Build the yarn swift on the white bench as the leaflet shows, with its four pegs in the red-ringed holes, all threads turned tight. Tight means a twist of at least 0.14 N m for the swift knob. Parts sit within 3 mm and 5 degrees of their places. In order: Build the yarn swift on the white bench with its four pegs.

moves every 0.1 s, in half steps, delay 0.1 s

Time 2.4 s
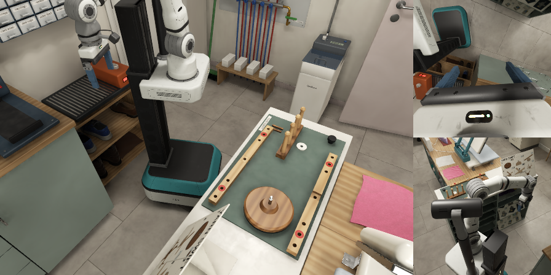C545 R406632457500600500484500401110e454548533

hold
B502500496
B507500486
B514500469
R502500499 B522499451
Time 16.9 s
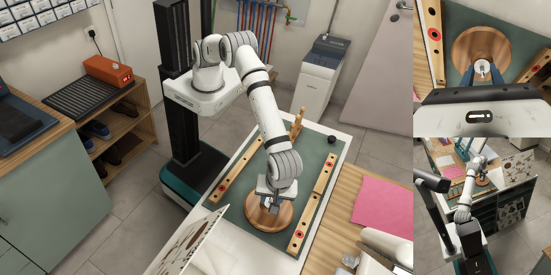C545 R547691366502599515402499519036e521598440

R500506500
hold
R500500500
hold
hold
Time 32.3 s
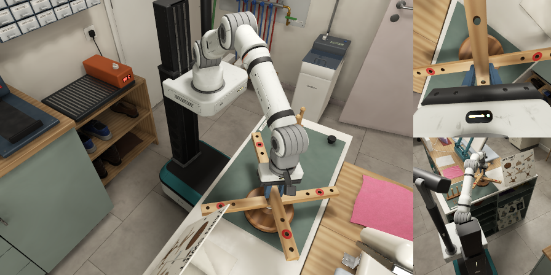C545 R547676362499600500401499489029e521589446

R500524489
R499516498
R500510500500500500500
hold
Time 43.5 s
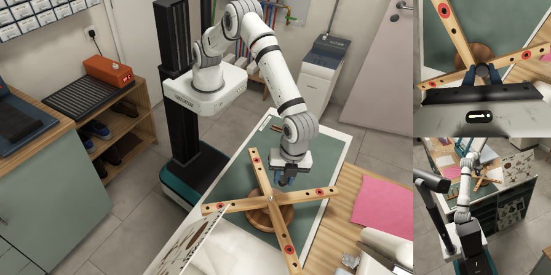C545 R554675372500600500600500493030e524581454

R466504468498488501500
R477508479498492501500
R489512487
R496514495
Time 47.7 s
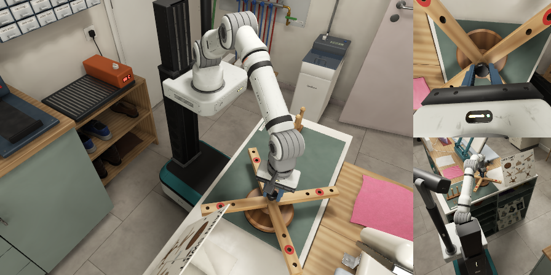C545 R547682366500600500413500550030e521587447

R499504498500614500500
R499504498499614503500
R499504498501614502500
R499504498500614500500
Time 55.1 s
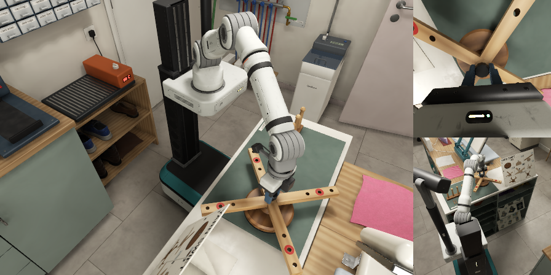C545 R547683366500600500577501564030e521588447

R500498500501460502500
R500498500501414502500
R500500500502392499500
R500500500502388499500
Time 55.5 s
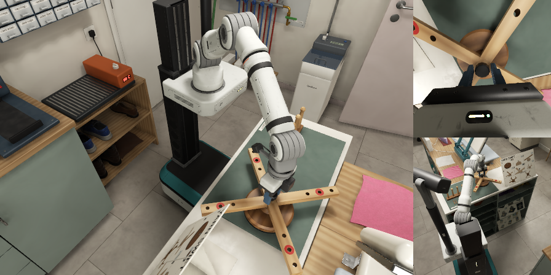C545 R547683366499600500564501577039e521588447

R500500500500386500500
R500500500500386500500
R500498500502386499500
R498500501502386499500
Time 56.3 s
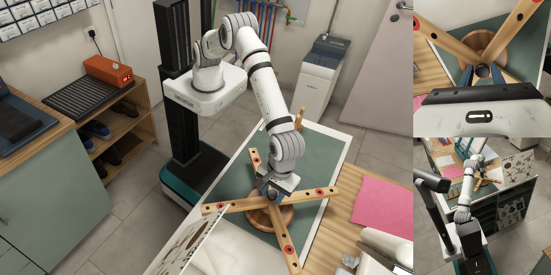C545 R547683366499600499419500558039e521588447

R500500500500388500500
R501500502500388500500
R501498502500386500500
R498500501502386499500
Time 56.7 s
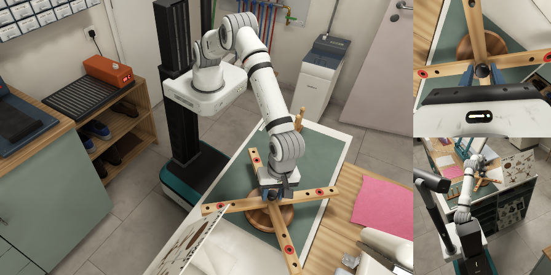C545 R547683366499600500402499480039e521588447

R498500501502388499500
R500500500500388500500
R500498500500386500500
R500498500500386500500
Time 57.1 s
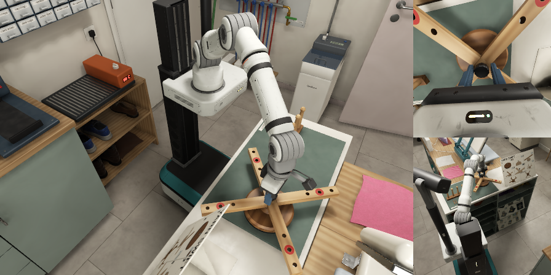C545 R547683366500600500448500415039e521588447

R500500500500388500500
R500500500500388500500
R500500500500386500500
R500500500500386500500
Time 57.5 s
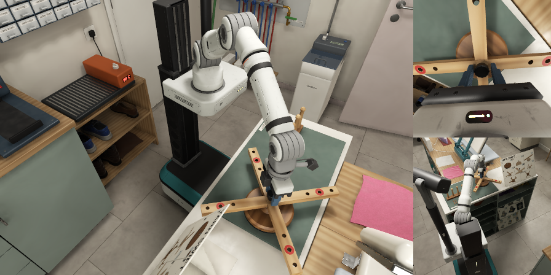C545 R547683366499600500527500404039e521588447

R500500500500388500500
R500498500502388499500
R500498500502386499500
R498500501500394500461
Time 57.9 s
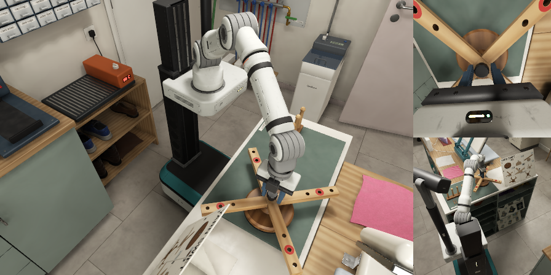C545 R547683366499600500593501464039e521588447

R500500500500432500500
R500500500500472500500
R500500500
hold
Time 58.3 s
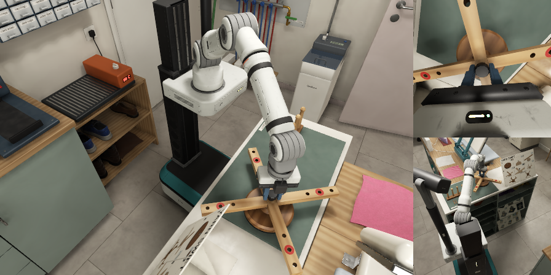C545 R547683366499600500600501505030e521588447

hold
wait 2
R500500500500546500500
R500500500500592500500
R500500500498612501500
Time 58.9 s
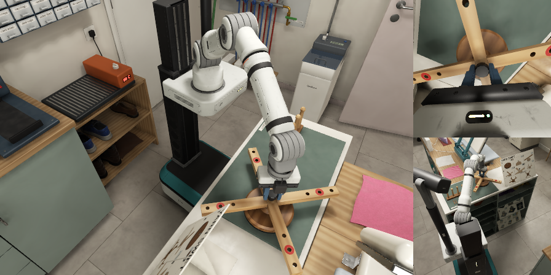C545 R547683366499600500600501493030e521588447

R500500500498612501500
R500500500498612501500
R500500500498612501500
R500500500498614501500
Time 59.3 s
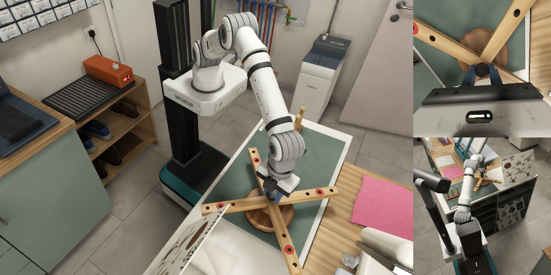C545 R547683366500600500563500423030e521588447

R502500499498614501500
R502500499498614501500
R502500499498612501500
R502500499498612501500
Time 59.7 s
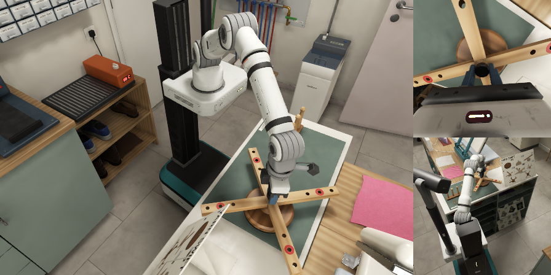C545 R547683366500600500486500401030e521588447

R501500497498614501500
R501500497499614503500
R501500497499614503500
R499500498499612503500
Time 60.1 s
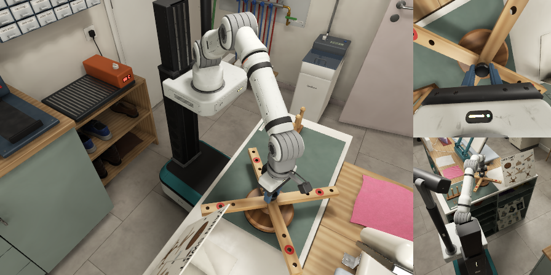C545 R547683366500600500418500443030e521588447

R499500498499612503500
R499500498499614503500
R499500498499614503500
R499500498499614503500
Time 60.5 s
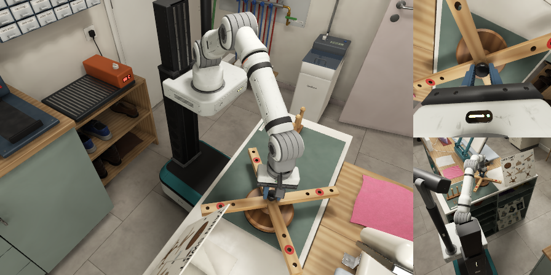C545 R547683366501600500402500521030e521588447

R499500498499612503500
R499500498499612503500
R499500498501614502500
R499500498501614502500
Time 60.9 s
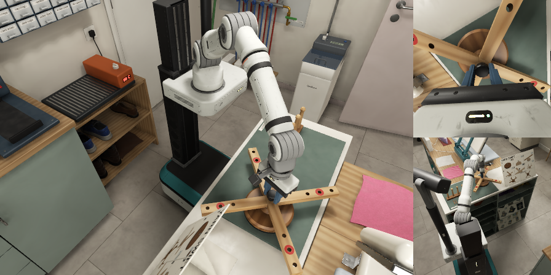C545 R547683366500600500457500590030e521588447

R497500499501614502500
R497500499501612502500
R497500499501612502500
R498500501501614502500
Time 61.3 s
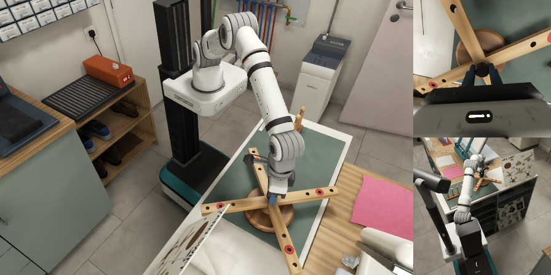C545 R547683366500600500528500596030e521588447

R498500501500606500510
R498500501500568500509
R500500500501522502500
R500500500501462502500
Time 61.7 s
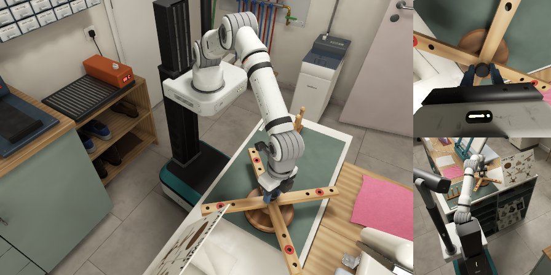C545 R547683366500600500584500555039e521588447

R500500500500412500500
R498500501500390500500
R500500500502386499500
R500500500502386499500
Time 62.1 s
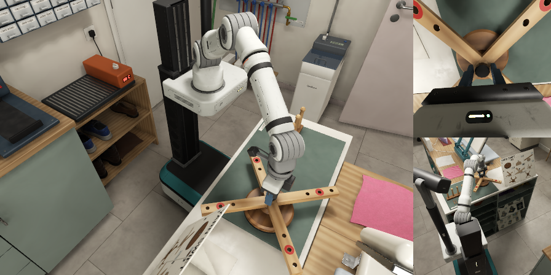C545 R547683366499600500537501593039e521588447

R500500500502388499500
R500498500500388500500
R500498500500386500500
R500500500500386500500
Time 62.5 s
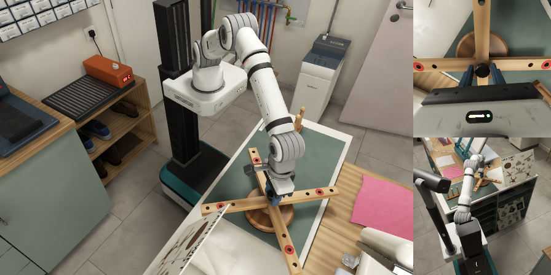C545 R547683366499600500467500594039e521588447

R498500501502388499500
R500500500502388499500
R500500500502386499500
R500500500500386500500
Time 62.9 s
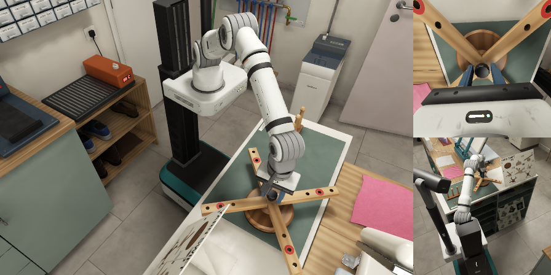C545 R547683366499600500405500531039e521588447

R500498500500388500500
R501498502500388500500
R501500502502386499500
R500500500502386499500
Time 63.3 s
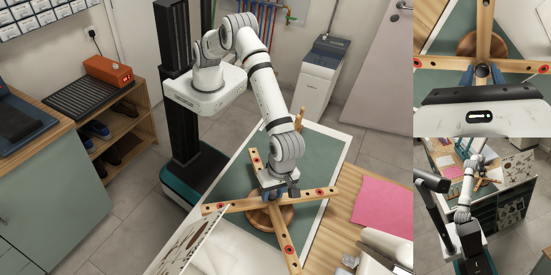C545 R547683366499600500408499460039e521588447

R497500499500388500500
R500500500500388500500
R501498502500386500500
R500500500500386500500
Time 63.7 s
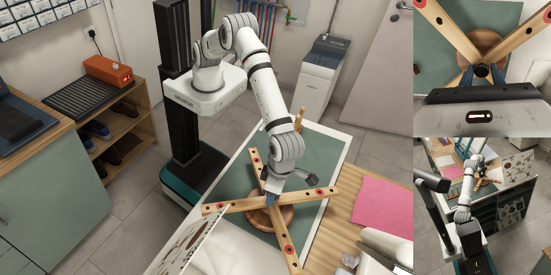C545 R547683366499600500476500403039e521588447

R498500501500388500500
R498500501500388500500
R500498500502386499500
R500498500502386499500
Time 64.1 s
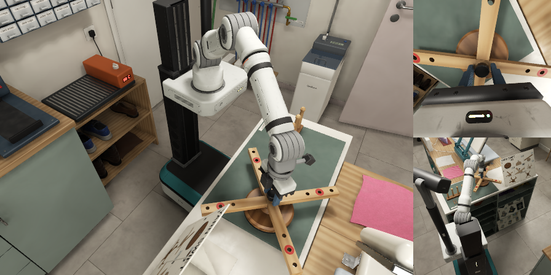C545 R547683366499600500546500411039e521588447

R500500500500388500500
R500500500500388500500
R500500500500394500461
R500500500500430500500
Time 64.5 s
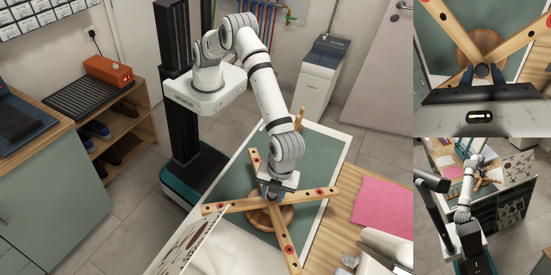C545 R547683366499600500596501473039e521588447

R500500500500472500500
hold
hold
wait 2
R500498500500546500500
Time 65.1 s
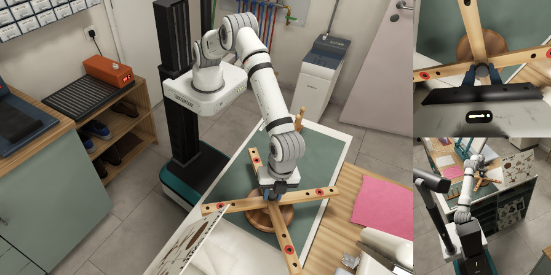C545 R547683366499600500600501504030e521588447

R500498500500590500500
R500498500500610500500
R500498500498612501500
R500498500498614501500
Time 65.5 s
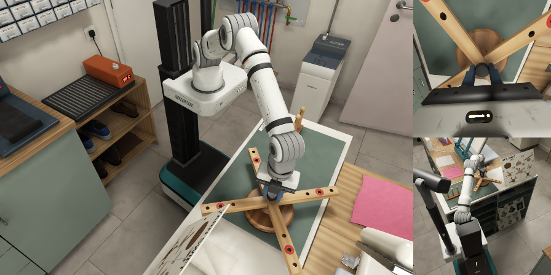C545 R547683366499600500589501455030e521588447

R500498500498614501500
R502498499498614501500
R502498499498614501500
R502498499498612501500
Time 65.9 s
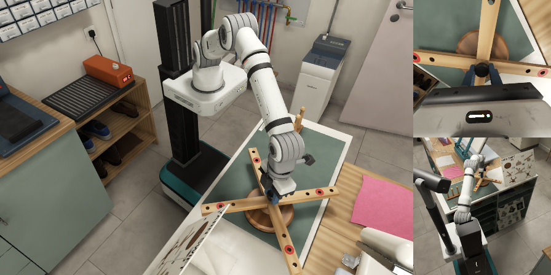C545 R547683366500600500517500401030e521588447

R502498499498612501500
R502498499498614501500
R501498497498614501500
R501498497499612503500
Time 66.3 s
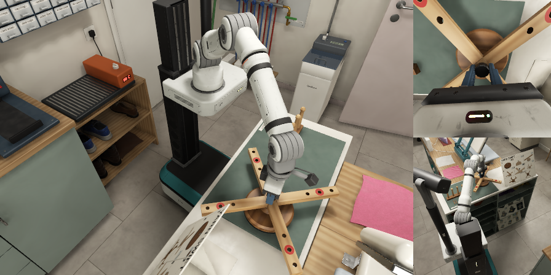C545 R547683366500600500439500420030e521588447

R501498497499612503500
R501498497499614503500
R501498497499614503500
R499498498499612503500
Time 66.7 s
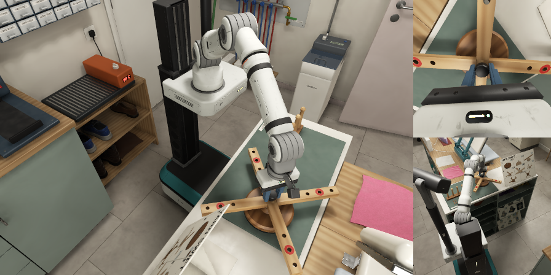C545 R547683366500600501402500480030e521588447

R499498498499612503500
R499498498499614503500
R499498498499614503500
R499498498499614503500
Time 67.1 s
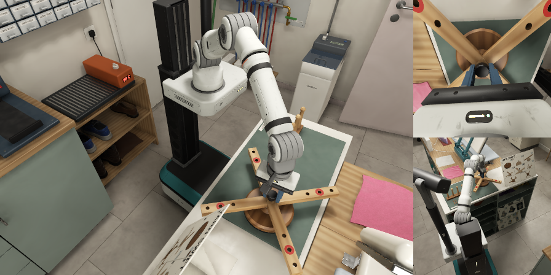C545 R547683366501600500418500558030e521588447

R497498499499612503500
R497498499501612502500
R497498499501614502500
R497498499501614502500
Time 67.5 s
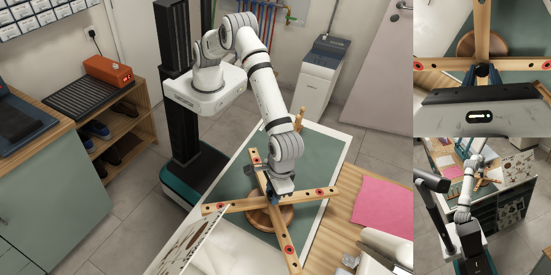C545 R547683366500600500497500600030e521588447

R497498499501612502500
R498498501501612502500
R498498501501606502510
R498498501501570502509
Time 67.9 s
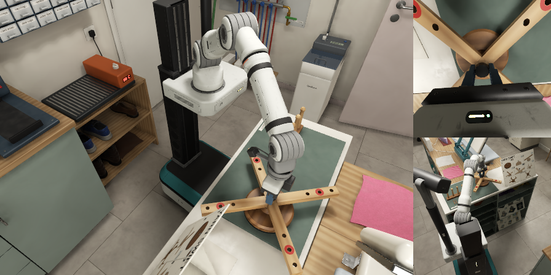C545 R547684366500600499563500578030e521588447

R498498501501522502500
R500500500500462500500
R500502500502418499500
R498500501502396499500
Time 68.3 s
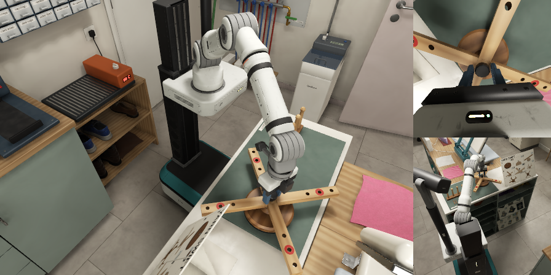C545 R547683365500600500571501570039e521588447

R500500500500392500500
R501498502500392500500
R501500502500392500500
R500500500502394499500
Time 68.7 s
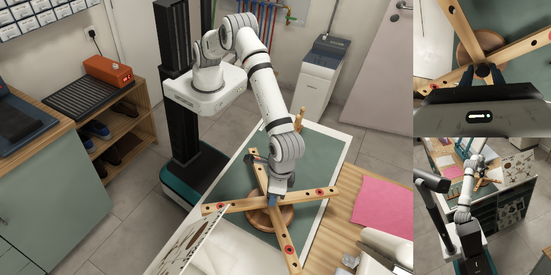C545 R547683366499600500511500599039e521588447

R500500500502394499500
R500500500500392500500
R500500500500392500500
R498498501500394500500
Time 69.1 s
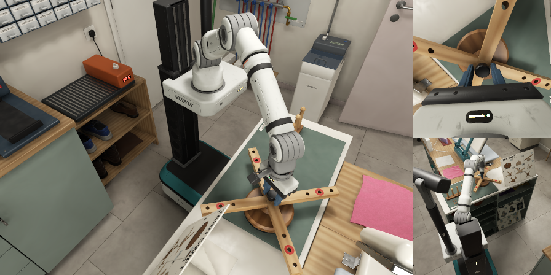C545 R547684366500600500431500572039e521588447

R498500501502394499500
R500498500502392499500
R500500500500392500500
R500500500500392500500
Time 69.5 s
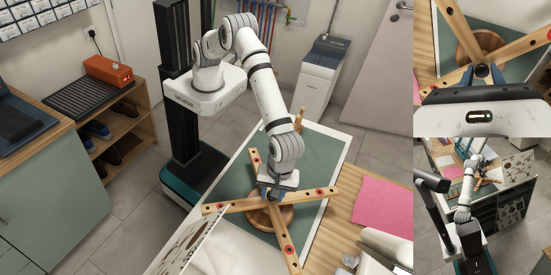C545 R547683366500600500401500513039e521588447

R501500502500394500500
R500500500500394500500
R500498500500392500500
R500498500500392500500
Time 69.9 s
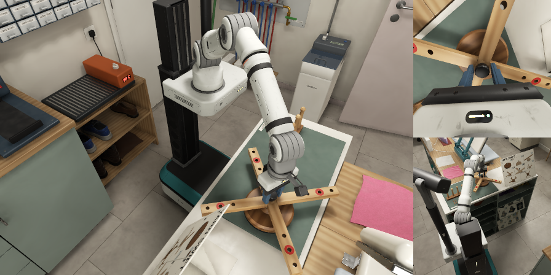C545 R547684366500600500427500432039e521588447

R500500500500392500500
R500500500500394500500
R498500501503394501500
R498498501503392501500
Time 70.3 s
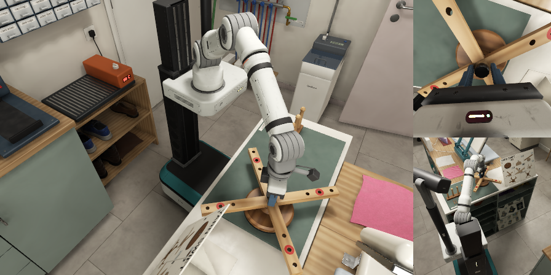C545 R547683366500600500486500401039e521588447

R500500500500400500461
R500500500499436498500
R500500500500474500500
R500498500500494500500
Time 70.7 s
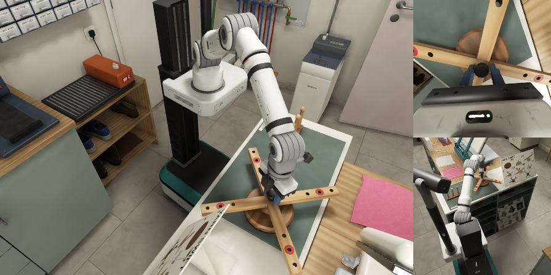C545 R547683366500600500549500413032e521588447

hold
hold
hold
hold
R500500500500540500500
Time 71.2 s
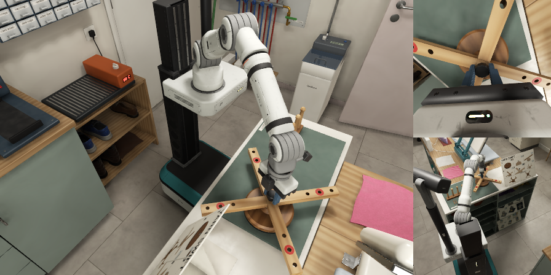C545 R547683366499600500552500415030e521588447

R500500500500580500500
R500500500498598501500
R500500500498600501500
R500500500500600500500
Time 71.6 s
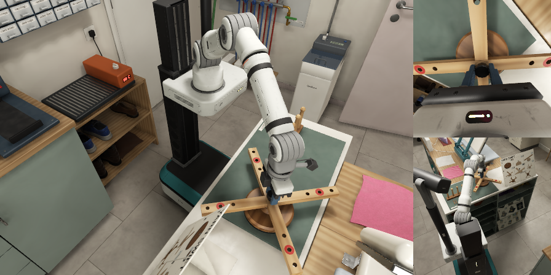C545 R547683366499600500509500400030e521588447

R500500500498600501500
R499500498498598501500
R499500498498598501500
R499500498498600501500
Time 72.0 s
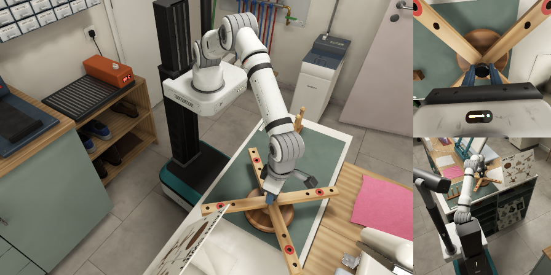C545 R547684366500600500434500425030e521588447

R499500498498596501500
R499500498499578503500
R499500498499558503500
R499498498499548503500
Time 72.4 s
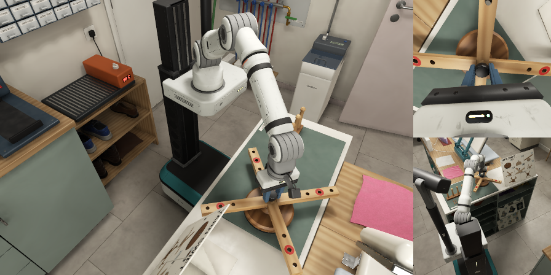C545 R547684366500600500404500473030e521588447

R499498498499546503500
R499500498499546503500
R499500498499544503500
R499500498499538503500
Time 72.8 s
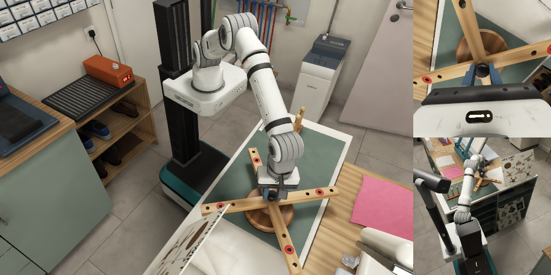C545 R547684366500600500401500511030e521588447

R499500498499534503500
R499498498499532503500
R499498498499530503500
R499498498501524502500
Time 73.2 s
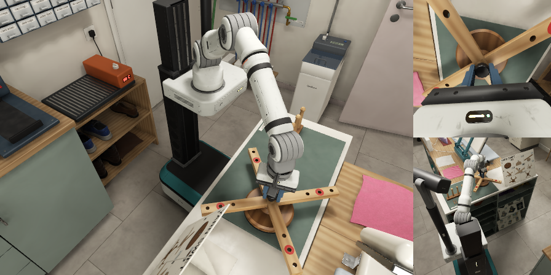C545 R547684366500600500405500533030e521588447

R500498500501516502500
R500500500500496500500
hold
hold
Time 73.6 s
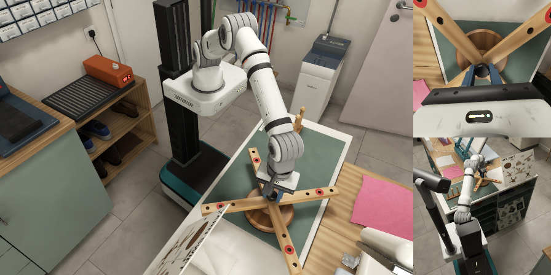C545 R547684366500600500409500542030e521588447

hold
hold
R500500500500498500510
R500500500500498500509
hold
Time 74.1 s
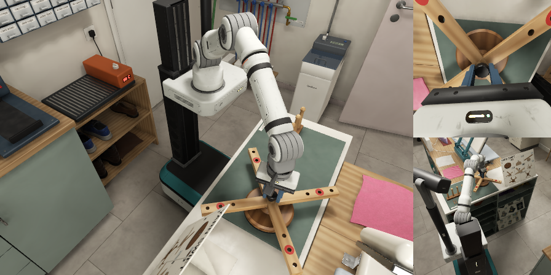C545 R547684366500600500408500540035e521588447

hold
R501492502500498500500
R502472506498492501500
R508454514496486501500
